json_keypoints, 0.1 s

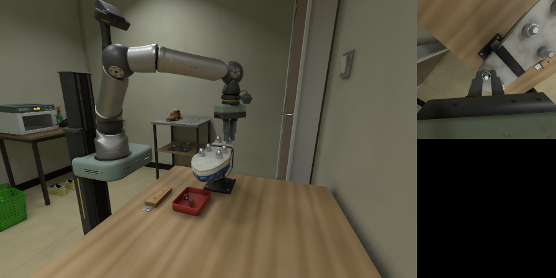R 616 -32 182, 0 0 -100, -64 -77 0, 16. Base. Camera 742 -694 348, -29 92 -25, 95 30 1
{"arm": {"points": [616.2, -31.6, 302.1, 627.6, -17.9, 182.1, 604.7, -45.4, 182.2]}, "base": [0.0, 0.0, 0.000]}

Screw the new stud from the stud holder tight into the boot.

{"arm": {"points": [616.0, -31.6, 302.1, 622.7, -24.2, 182.1, 609.3, -39.1, 182.1]}, "base": [0.0, -0.2, 0.000]}
